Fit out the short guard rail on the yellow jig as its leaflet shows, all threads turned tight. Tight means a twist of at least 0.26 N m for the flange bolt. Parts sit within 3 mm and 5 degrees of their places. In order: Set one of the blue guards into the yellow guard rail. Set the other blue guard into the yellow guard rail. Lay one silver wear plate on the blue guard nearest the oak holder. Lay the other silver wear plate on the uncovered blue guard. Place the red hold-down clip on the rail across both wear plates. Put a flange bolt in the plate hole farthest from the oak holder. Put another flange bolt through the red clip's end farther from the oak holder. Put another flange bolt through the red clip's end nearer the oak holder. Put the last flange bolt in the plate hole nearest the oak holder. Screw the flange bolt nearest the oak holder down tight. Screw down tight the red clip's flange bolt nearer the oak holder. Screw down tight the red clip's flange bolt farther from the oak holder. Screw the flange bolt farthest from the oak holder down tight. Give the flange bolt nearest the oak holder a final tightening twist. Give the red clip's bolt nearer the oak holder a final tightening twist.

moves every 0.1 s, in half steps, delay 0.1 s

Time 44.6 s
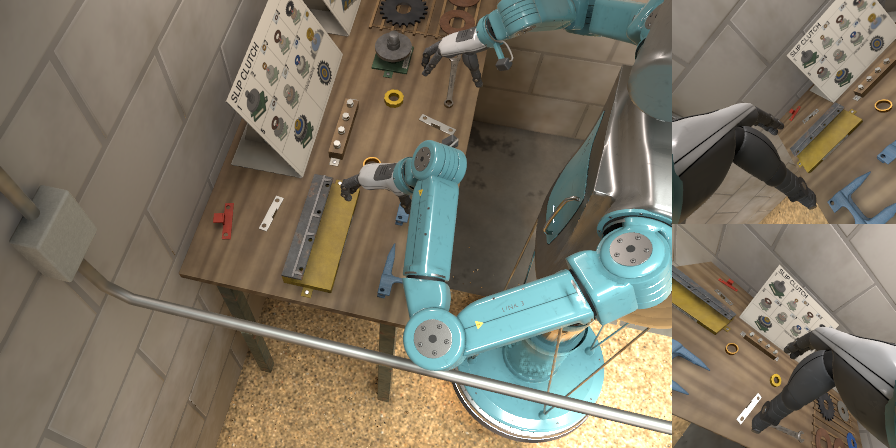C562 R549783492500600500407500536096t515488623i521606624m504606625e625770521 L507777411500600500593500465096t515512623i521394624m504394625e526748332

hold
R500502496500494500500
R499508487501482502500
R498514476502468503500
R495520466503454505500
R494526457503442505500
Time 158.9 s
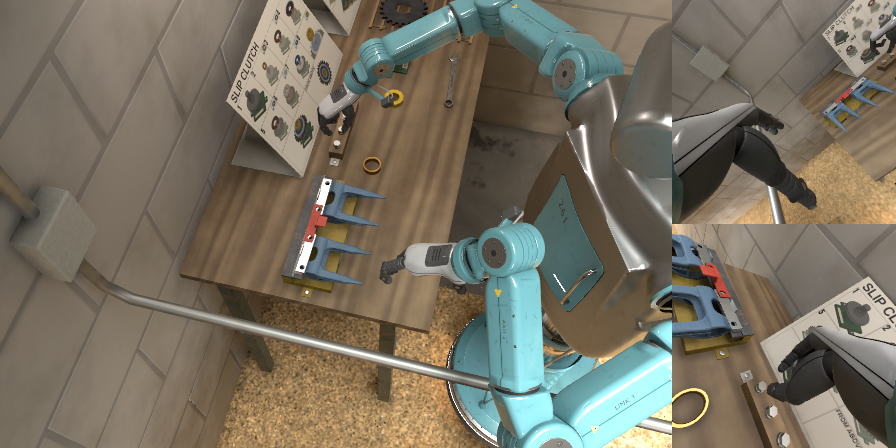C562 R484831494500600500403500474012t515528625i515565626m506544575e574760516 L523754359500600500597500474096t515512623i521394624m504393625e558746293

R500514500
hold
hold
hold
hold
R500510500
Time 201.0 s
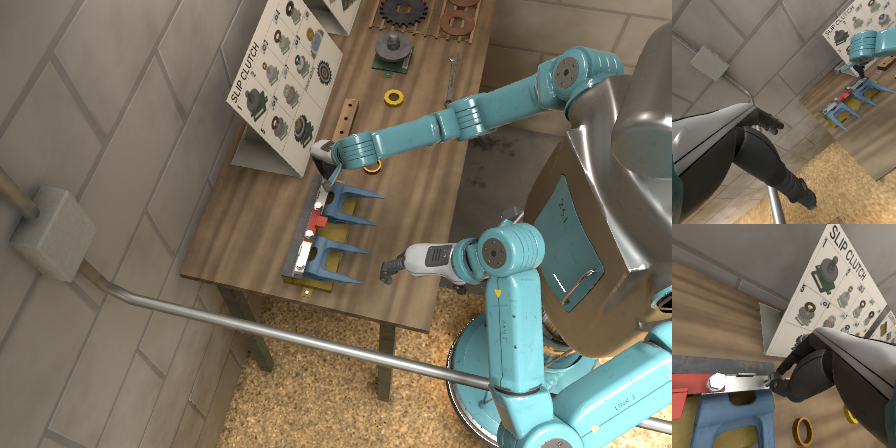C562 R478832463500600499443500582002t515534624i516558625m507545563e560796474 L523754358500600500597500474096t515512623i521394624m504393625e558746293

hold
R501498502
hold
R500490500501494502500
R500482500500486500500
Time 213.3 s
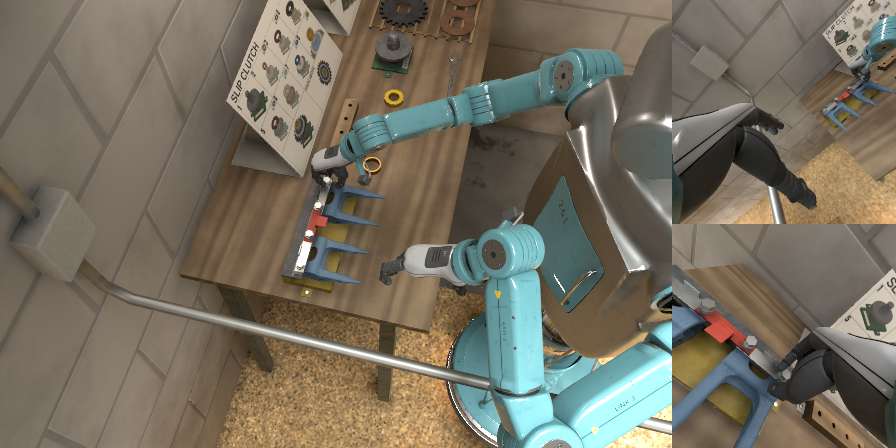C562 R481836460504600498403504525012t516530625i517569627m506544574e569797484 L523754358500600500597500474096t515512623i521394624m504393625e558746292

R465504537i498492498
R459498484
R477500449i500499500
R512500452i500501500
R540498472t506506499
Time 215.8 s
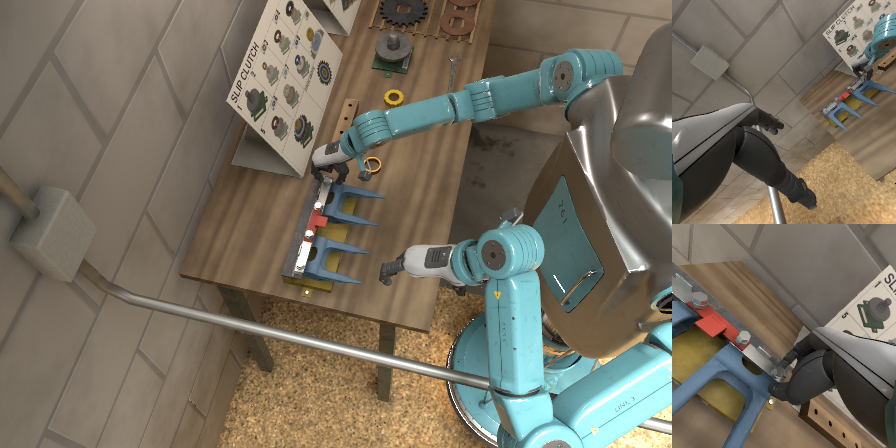C562 R481836464505600499403505526012t515530624i516569626m506544574e570796486 L523754358500600500597500474096t515512623i521394624m504393625e558746292

R460500486i500497499
R476500450i500499500
R511498450
R540498472
R543502519
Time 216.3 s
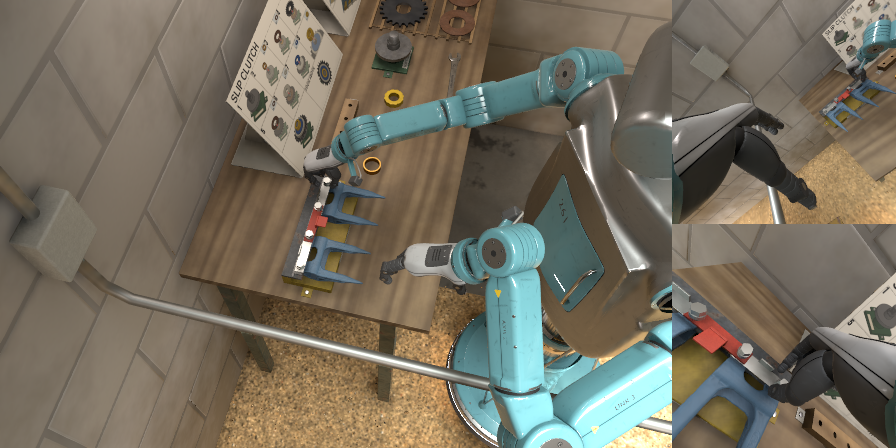C562 R478836458505600499403505526011t514528624i515564626m506544574e565796482 L523754358500600500597500474096t515512623i521394624m504393625e558746293

R523502551
R489504556
R465504533i499492498
R459498484
R477500449
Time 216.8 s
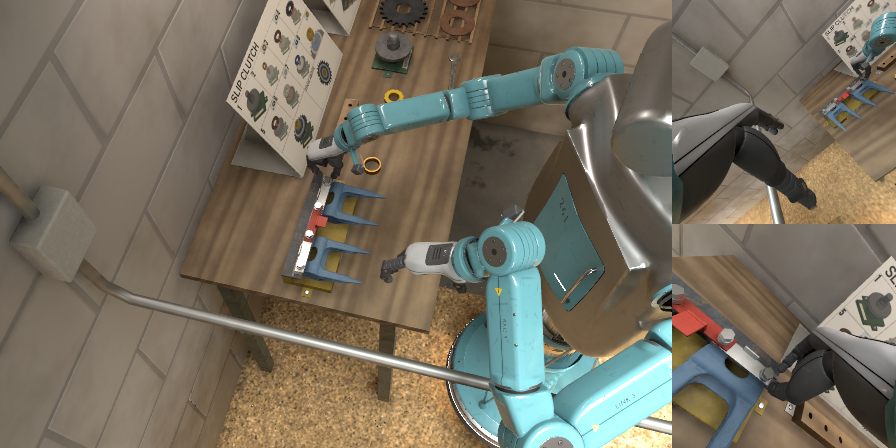C562 R477837466505600498404505526009t515530624i515564625m506544574e567795486 L524754359500600500597500474096t515512623i521394624m504393625e558746292

R512500452t502501500i500501500
R540498472e527510509
R542502518
R528502549t501500500
R514504549i499497500
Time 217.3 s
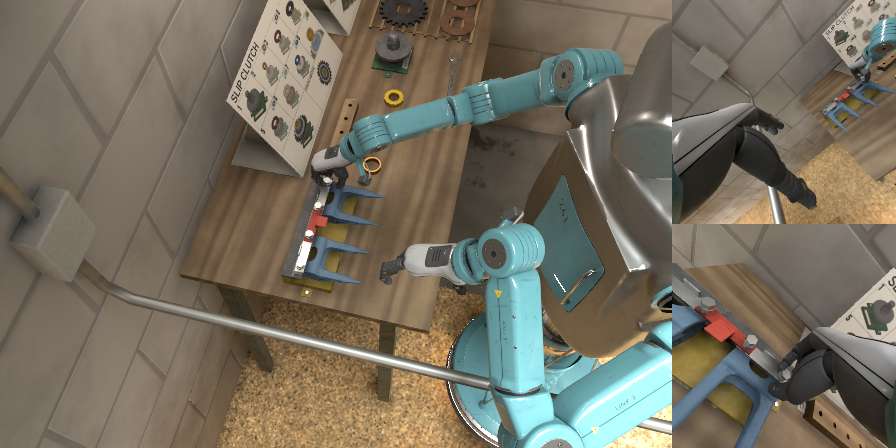C562 R481836460504600498403504525012t515530624i517570626m506544574e569796484 L523754358500600500597500474096t515512623i521394624m504393625e558746292

R510504526i499490499
Rt500499500i500493499
Ri500499499
Ri500501500
hold
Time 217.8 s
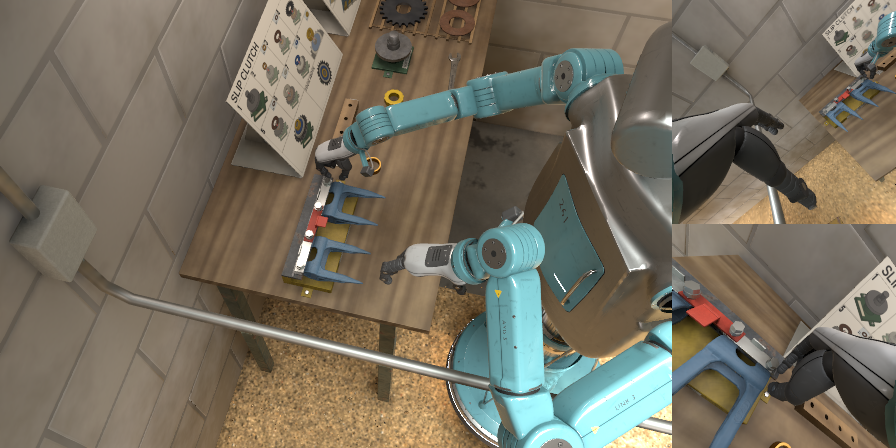C562 R483837465505600499404505526009t515529624i516563625m506544574e571795488 L523754358500600500597500474096t515512623i521394624m504393625e558746292

R487500504
R462500509
R454502493
R466500461
R496500451
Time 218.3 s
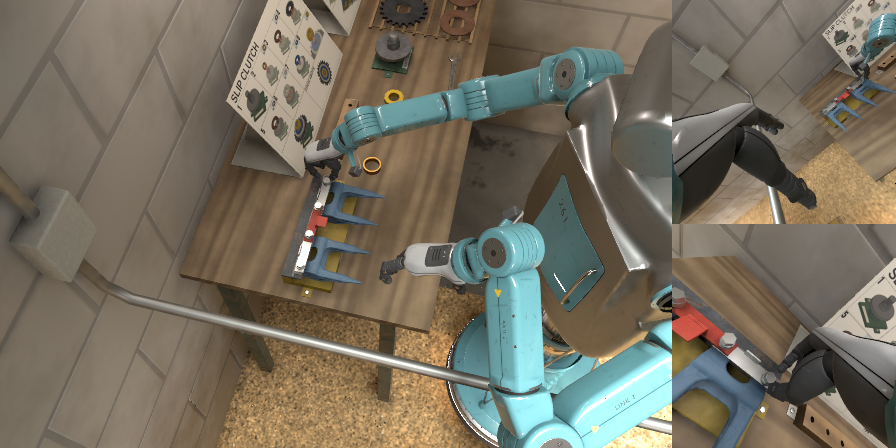C562 R476837465506600499404506526012t513526625i516564625m506544574e566794485 L523754359500600500597500474096t515512623i521394624m504393625e558746292

R530498461t504506500
R543500497
R536502538t501501500
R507504552t500499500
R473506551
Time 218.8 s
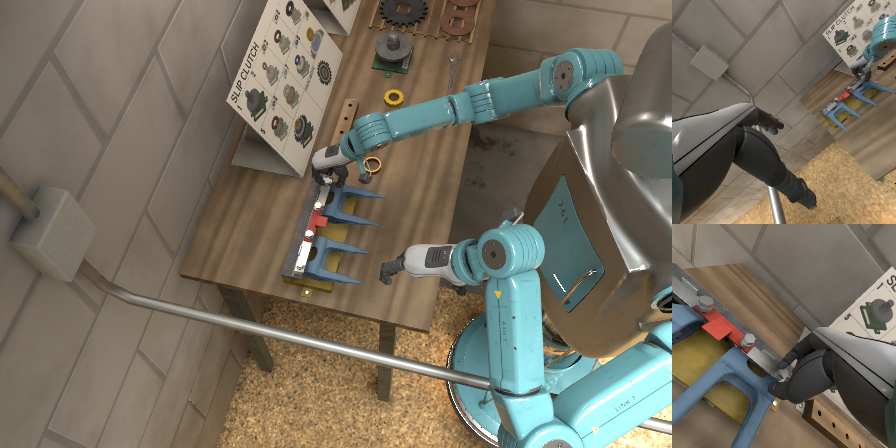C562 R481836462504600498403504525012t516530624i516571627m506544574e569796485 L523754358500600500597500474096t515512623i521394624m504393625e558746292

R460502508t499499500i499493498
R467500463i499498499
R495500449
R530498457t507502500i500501500
R544498490t511504500
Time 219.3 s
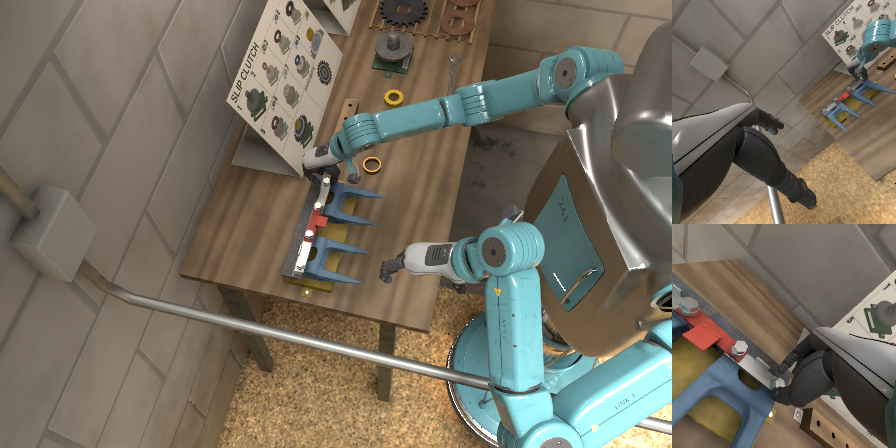C562 R476837460505600499403505525011t511527624i515564625m506544574e565795482 L523754359500600500597500474096t515512623i521394624m504393625e558746293

R536502538
R506504555t502500500
R474504552t499500500
R461502512t498500500i499493499
R466502465i500498500
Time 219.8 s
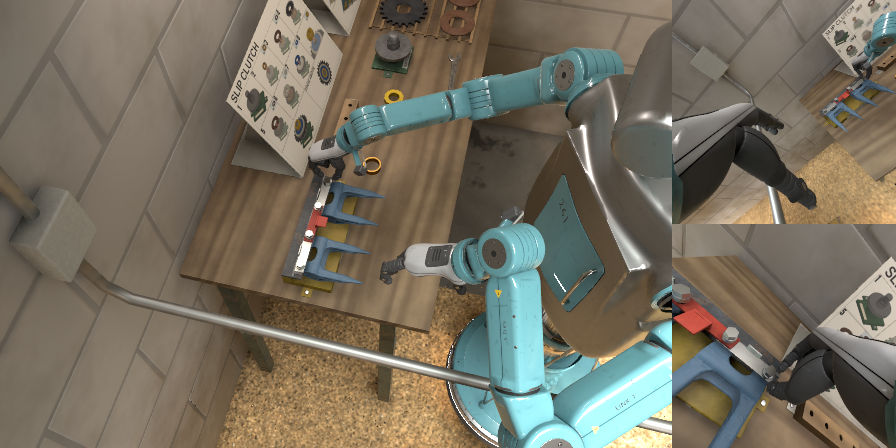C562 R478837466505600498404505526010t517530624i515565625m506544574e568795486 L524754359500600500597500474096t515512623i521394624m504393625e558746292

R494500447e485504478
R530498457e515510499
R534500488500500504500t508504500
R510504522502500508500
R491506531502482508500t501498501
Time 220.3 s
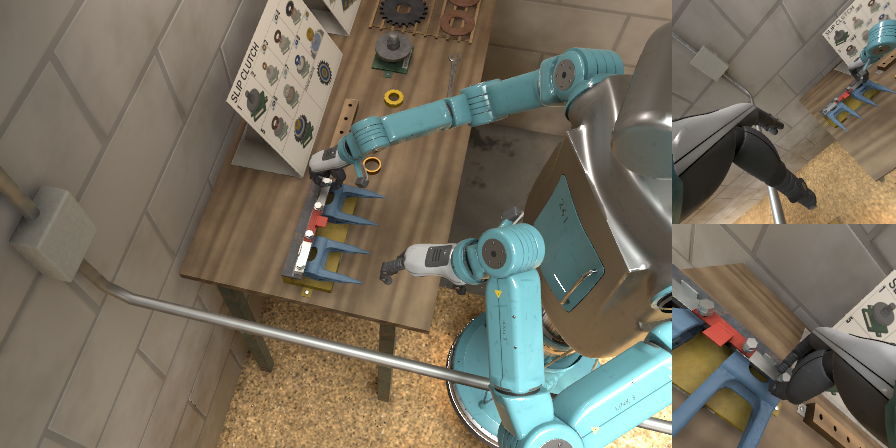C562 R479836459503600499403503525007t517531624i516564625m506544574e567796483 L524754358500600500597500474096t515512623i521394624m504393625e558746292

R491506522502450504500
R500504509501426502500t498498500
R502504504500420500500t497497500
R502502504500436500500t497496501
R500502504498468501500t497495501
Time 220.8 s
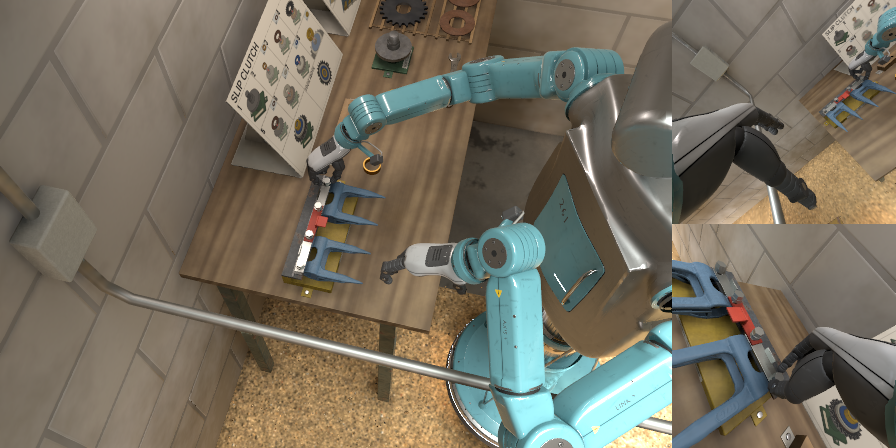C562 R478837462500600500404500474007t517532624i516564625m506544574e568789494 L524754359500600500597500474096t515512623i521394624m504393625e558746292

Rt498496501
Rt499500500
Rt500501500
hold
hold
R500500500502486499500
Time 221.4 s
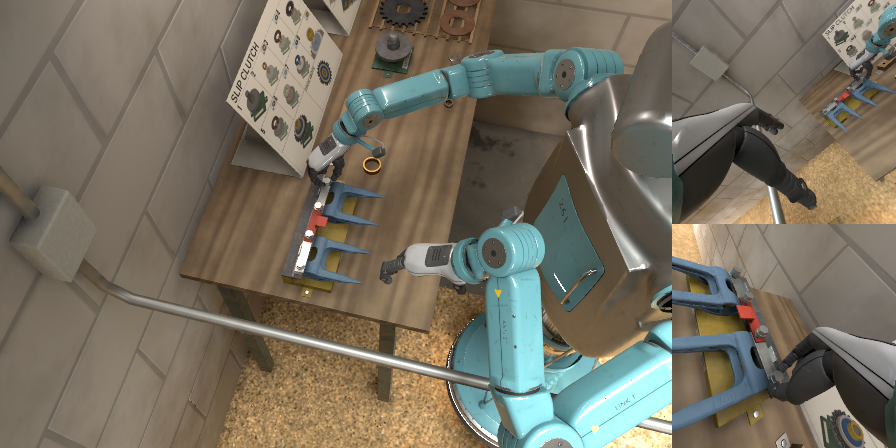C562 R478837463500600499406500466010t515529625i516564625m506544574e568787496 L523754359500600500597500474096t515512623i521394624m504393625e558746292

R500500500503470501500
R500500500500460500500
R500500500500456500500
R498498501500464500500
R500500500500476500500
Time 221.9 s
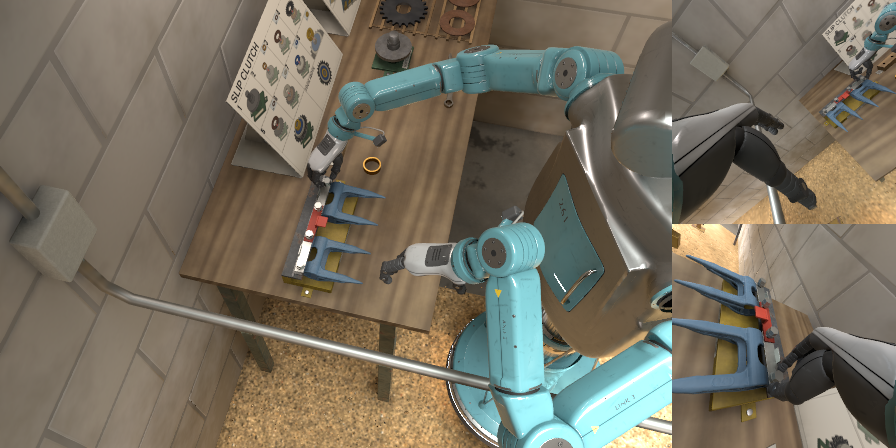C562 R478837463500600500421500439010t515529625i516564625m506544574e565784497 L523754359500600500597500474096t515512623i521394624m504393625e558746292

R499500498500488500500
hold
R500500500
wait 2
R503500501497496504500t501506500i500496500
R503500501495494504500
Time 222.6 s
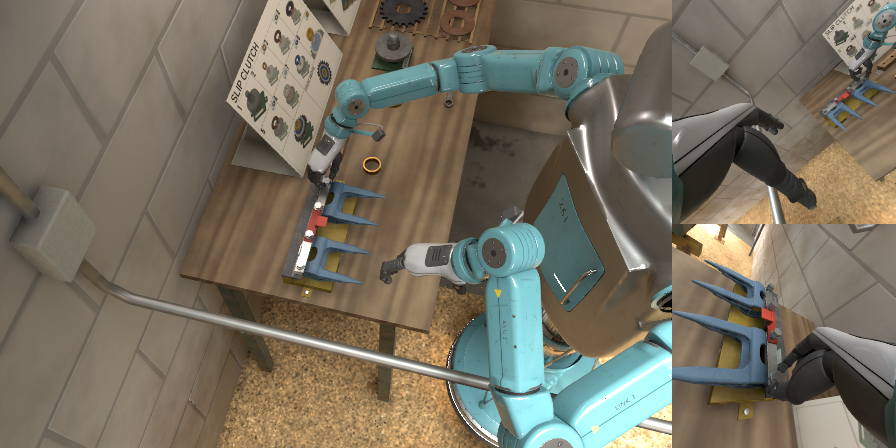C562 R478837463500600500426500433010t515529625i516564625m506544574e563783496 L523754359500600500597500474096t515512623i521394624m504393625e558746292

R501500502497496504500t500506500i500496500
R500500500498498501500t500505500i500501500
Rt500506498i501493498
Rt502517493i503482493m500500497
Rt503527487i505472487
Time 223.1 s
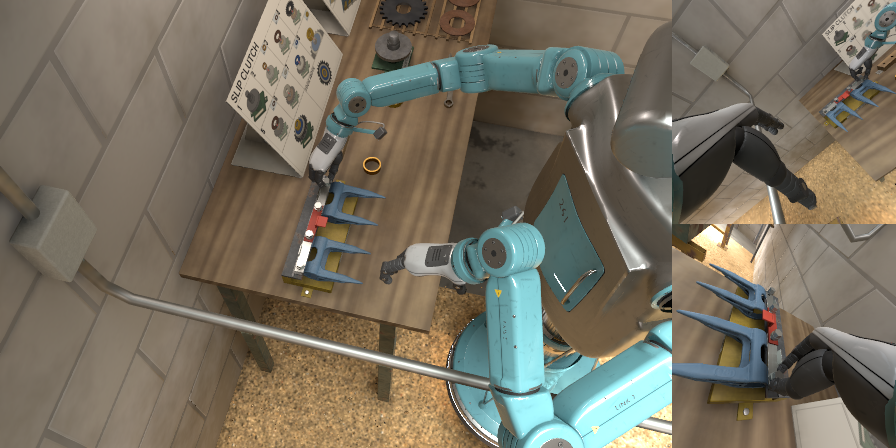C562 R478837463498600498428497431002t515535625i516561625m506544574e564783497 L524754359500600500597500474096t515512623i521394624m504393625e558746292

R500500500t503529486i505471486m500500497
R500500500500502500500t503528487i505472487m500500497
R502500499500514500500m500500497
R502500499500528500500m500500497
R502500499500536500500m500500497
R500500500500538500500
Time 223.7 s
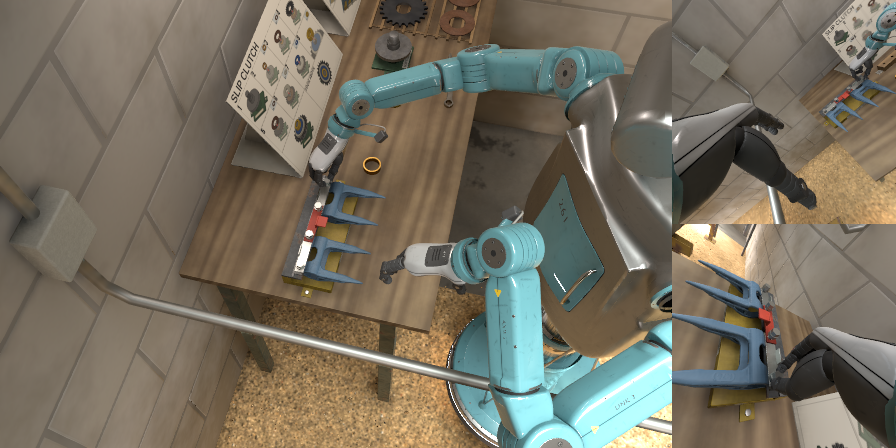C562 R478837463497600498421497439000t514537624i517560625m506544569e566784497 L523754359500600500597500474096t515512623i521394624m504393625e558746292

R500500500500538500500t506527487m500500497
R500500500500538500500
R500500500500536500500t508528487m500500497
R498500501500536500500
R499500503500534500500
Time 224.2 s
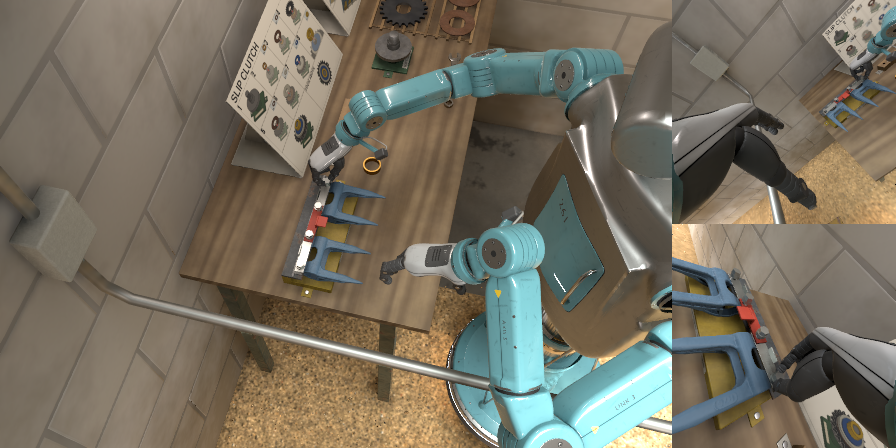C562 R478837462497600499405497469000t510537623i517559625m507544565e570788497 L523754359500600500597500474096t515512623i521394624m504393625e558746292

R499500503500530500500t512528487m500501499
R500500504502526499500
R500500504502524499500
R500500504500522500500t514528487
R500500504500522500500t515529487
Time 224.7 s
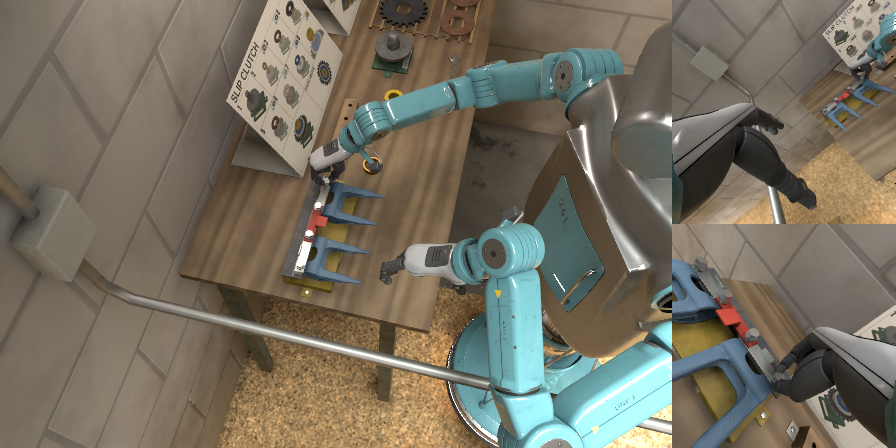C562 R478837462497600500400497496000t509537623i518558625m507545563e571792492 L523754358500600500597500474096t515512623i521394624m504393625e558746292

R500500504502522499500
R500500504502522499500t516529486
R500500504502522499500
R502500504502520499500t517529486
R502500504500516500500
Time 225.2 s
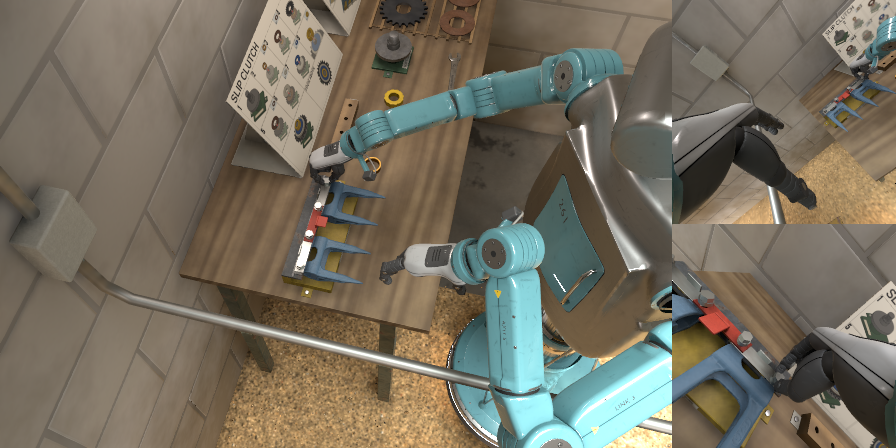C562 R478837462497600500401497515000t509537623i518558625m507545563e571795488 L523754358500600500597500474096t515512623i521394624m504393625e558746292

R500500504500512500500t518529486
R500500504502508499500
R502500504502508499500t519530486
R502500504502508499500
R502500504500508500500t520530485
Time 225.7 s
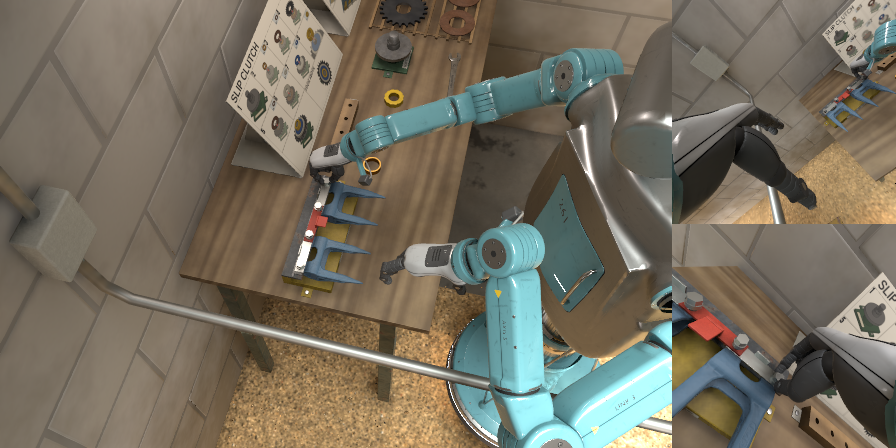C562 R478837462496600501403496525000t509537623i518558625m507545563e571797485 L523754358500600500597500474096t515512623i521394624m504393625e558746292

R502500504499508498500
R502500504501508497500
R502500504502508499500
R502500504500508500500
R502500504500508500500
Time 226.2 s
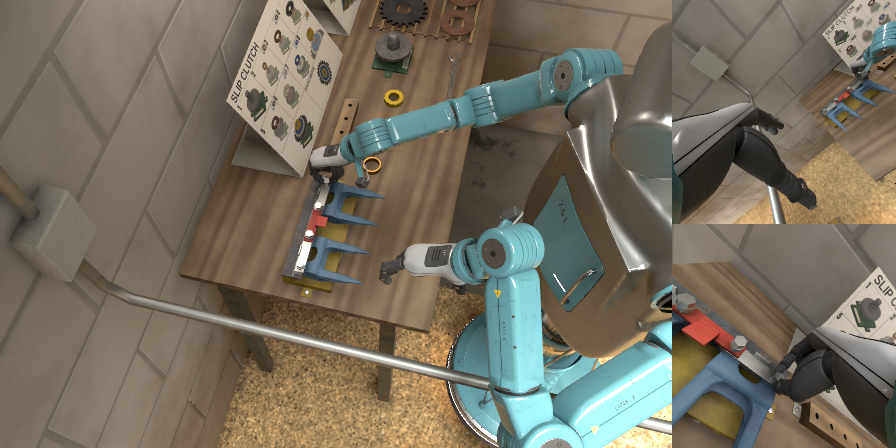C562 R478837462496600501405496531000t509536623i518558625m507545563e570797483 L523754358500600500597500474096t515512623i521394624m504393625e558746292

R502500504502508499500
R502500504501508497500
R502500504501510497500
R502500504500510500500
R502500504500508500500
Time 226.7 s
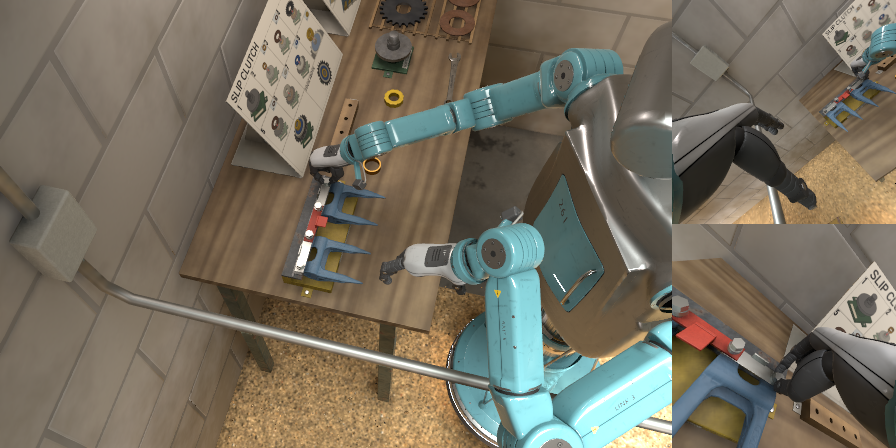C562 R478837462497600501407496537000t509536623i518558625m507545563e570798481 L523754358500600500597500474096t515512623i521394624m504393625e558746292

R502500504502508499500
R502500504501510497500
R502500504499514498500
R502500504500518500500
R502500504502516499500
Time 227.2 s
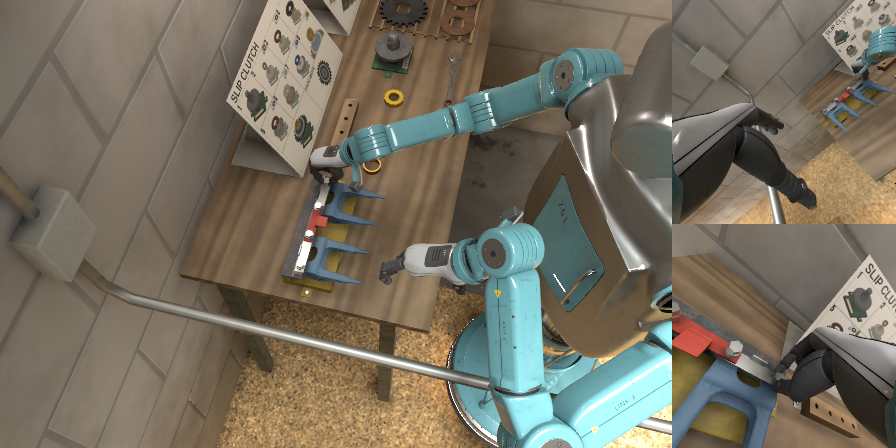C562 R478837462496600501411496545000t509536623i519558625m507545563e569799479 L523754358500600500597500474096t515512623i521394624m504393625e558746292

R502500504501512497500
R502500504501510497500
R502500504502510499500
R501500502500510500500
R495500489498508501500t515529485i504477489
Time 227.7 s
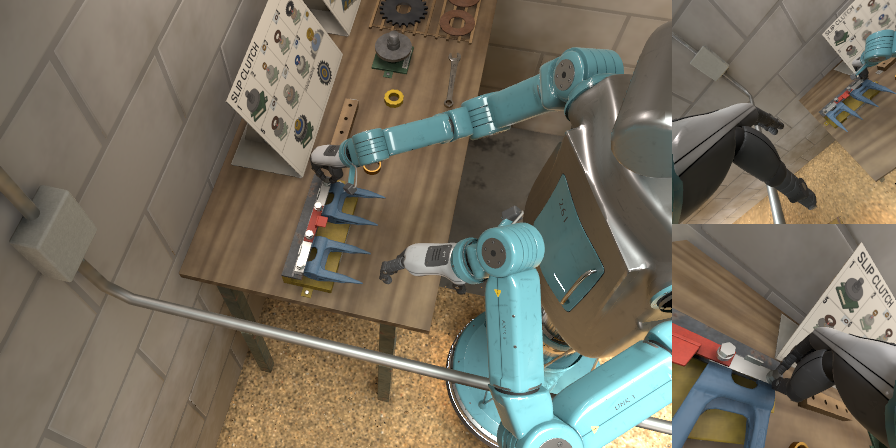C562 R479837464497600503416496554000t515537623i517557624m507545563e568800477 L524754359500600500596500474096t515512623i521394624m504393625e558746293

R490498485498510501500t502525488i504480489
R488498484498516501500
R488496484496518502500
R490496483496518502500
R490498483498518501500t504524489i504481490
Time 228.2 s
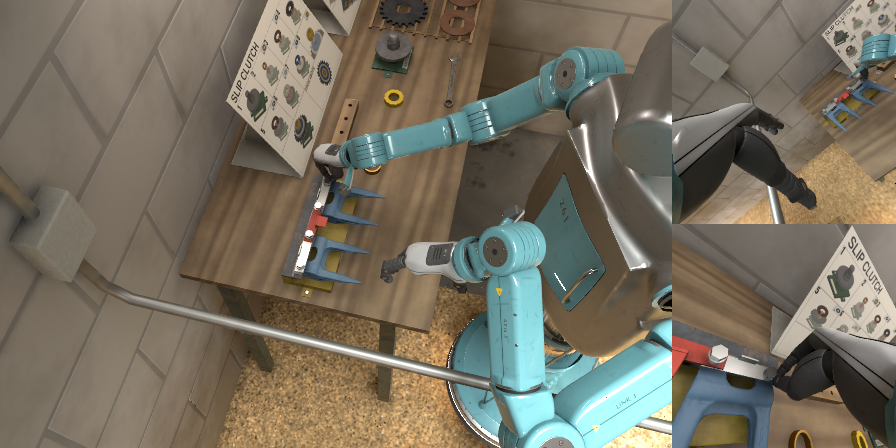C562 R480838465498600503425496566000t515541622i517551622m507545563e567801473 L524754359500600500597500474096t515512623i521394624m504393625e558746293

R488498484498520501500
R488496484498518501500t504524489i504480490
R488498484499516503500i504479489
R488498484499510503500t505524489e486494489
Re489494496
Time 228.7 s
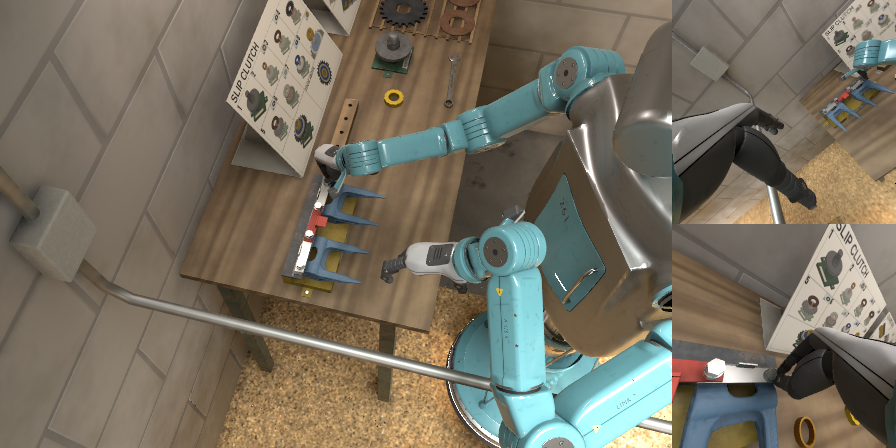C562 R480837464499600504438496579000t513543622i517552623m507545563e564801468 L524754359500600500597500474096t515512623i521394624m504393625e558746292

R487498486i505478488
Rt506524488i505477488
R497502499500500500500
hold
R496502495
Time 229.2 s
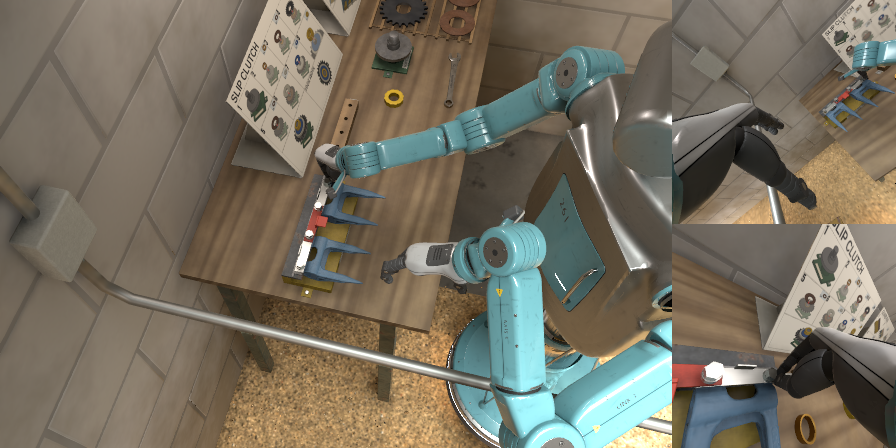C562 R480837465498600505441495581000t513543622i517551623m507545563e564800468 L524754359500600500597500474096t515512623i521394624m504393625e558746292

hold
hold
R500500500500500500500
hold
Rt505523488i505479488
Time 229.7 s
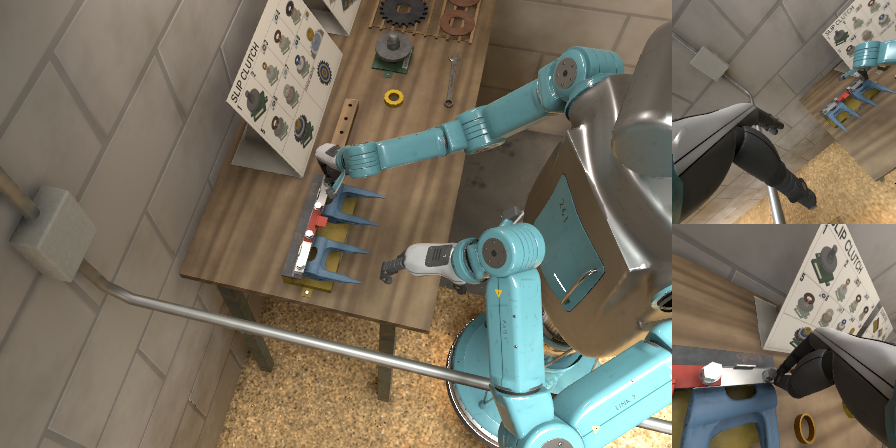C562 R480837465498600505442495581000t513543622i517551623m507545563e564801468 L524754359500600500597500474096t515512623i521394624m504393625e558746292

Ri505480488
Rt505521488i505481489
Rt503513493i503489494m500500502
Rt502496499i501505501m500499504
Rt501484501i499516503m500497508
Rt500483502i498516504m500499508
Rt500486502i497511502m500500506
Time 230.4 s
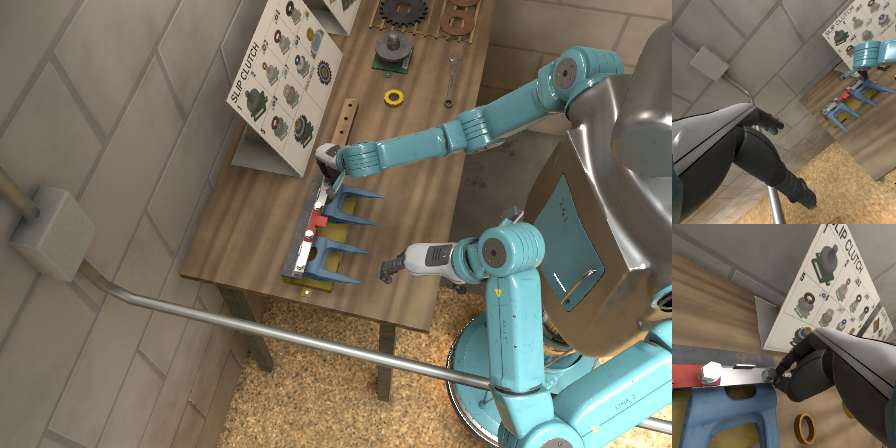C562 R480837465498600505441495581000t514538621i518557624m507544567e564800468 L524754359500600500597500474096t515512623i521394624m504393625e558746292

R499502498499496498500t500492502i498503500m500501504
R496502491497482499500t501493503i499499500
R492502484497468499500
R494504487497452499500i500499500
R497504495498438496500t501496502
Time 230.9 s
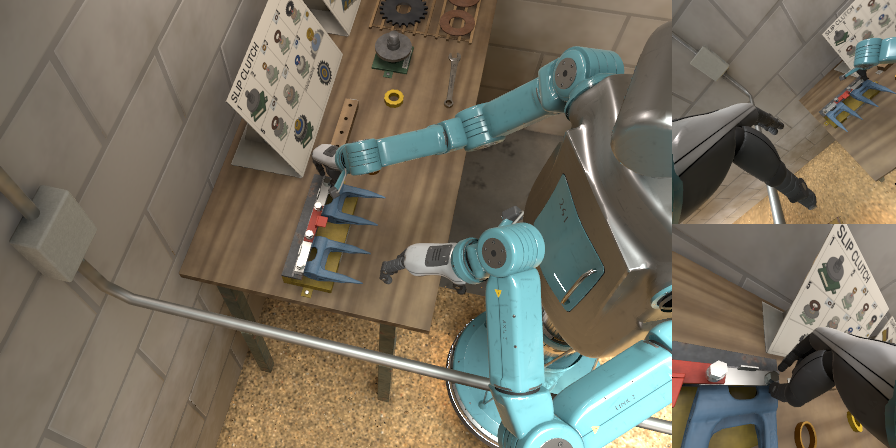C562 R478837463498600503432496573011t514529624i516567626m507544574e564800470 L524754359500600500597500474096t515512623i521394624m504393625e558746292

R502506499498422496500t501497502i499500500
R503506501498412496500t500498502
R504506503499410498500t499498501
R504506503499412498500t497497501
R502506504499426498500
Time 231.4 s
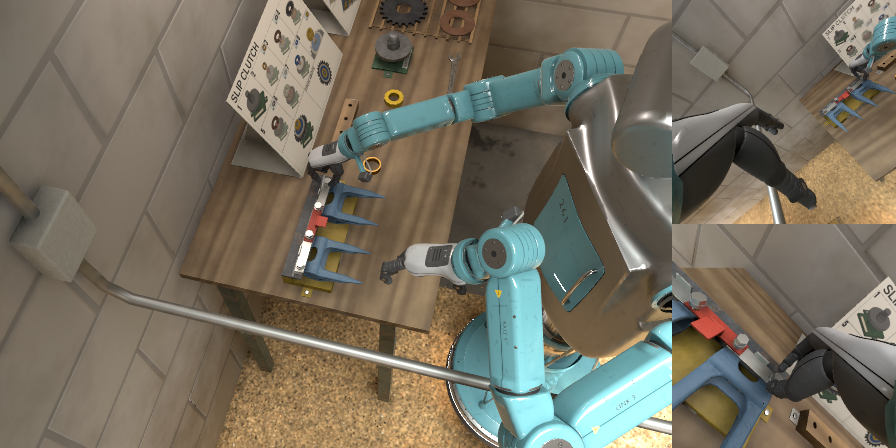C562 R478836462498600501401498511009t519531625i515567626m507544574e570795487 L524754359500600500597500474096t515512623i521394624m504393625e558746292

R502506504499442498500t495495500
R502506504499460498500t495495500
R502504504499476498500t497495500
R500500500500488500500t500500499
Rt501502499
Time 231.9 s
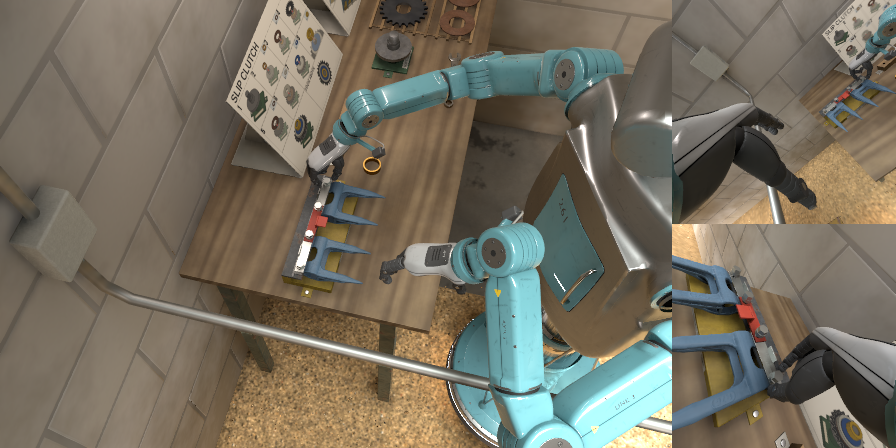C562 R478837463500600500407500465014t514527625i515567626m507544574e568787496 L523754359500600500597500474096t515512623i521394624m504393625e558746292

R500500500
hold
Rt501501500
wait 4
R501502497
hold
hold
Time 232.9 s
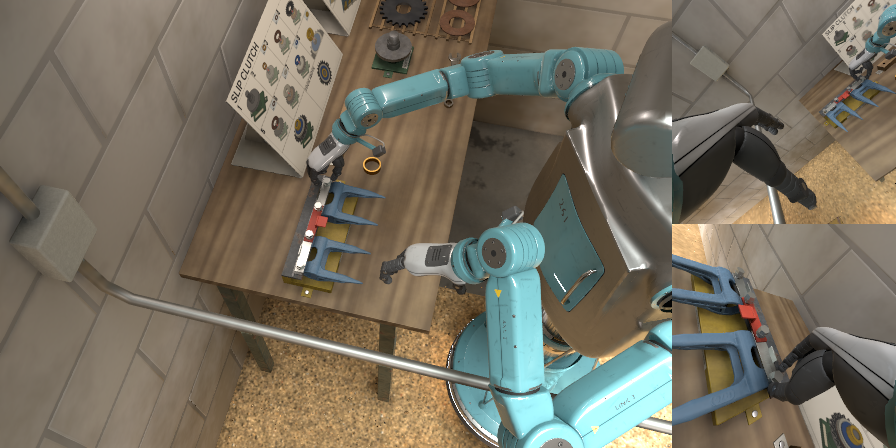C562 R478837463500600500407500463011t515529624i515567626m507544574e568787496 L523754359500600500597500474096t515512623i521394624m504393625e558746292

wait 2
R500498500
R500484500
R499472498500502500500
R497466493500508500500
R495470485501518497500
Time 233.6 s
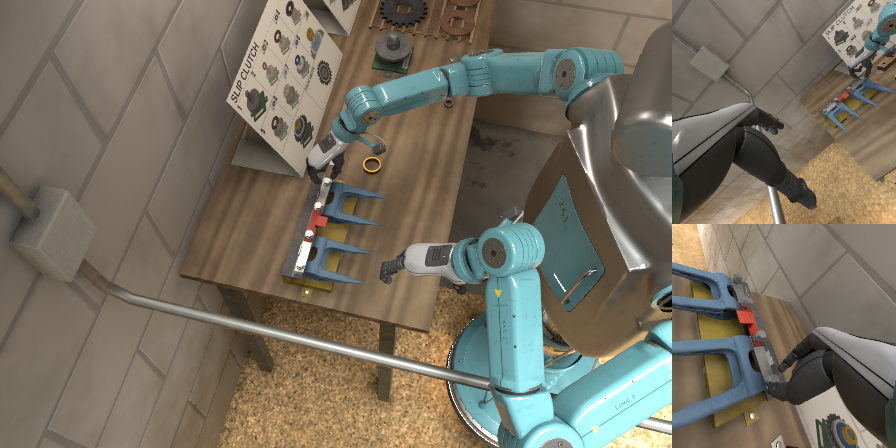C562 R478833462500600500407500464011t515529624i515567626m507544574e568786496 L524754359500600500597500474096t515512623i521394624m504393625e558746292

R493482472501526497500
R492494466501532497500
R492500466500534496500
R491500467499534498500
R490500465499534498500
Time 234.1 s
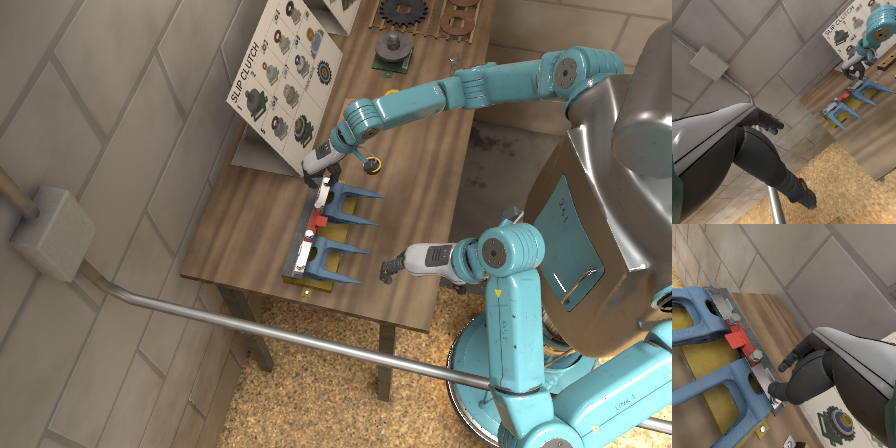C562 R476830454503600500401503490011t515529624i515567626m507544574e564789490 L523754359500600500597500474096t515512623i521394624m504393625e558746292

R490500465501534497500
R491500467501534497500
R492502470501532497500
R495510476501524497500
R496518482502516499500
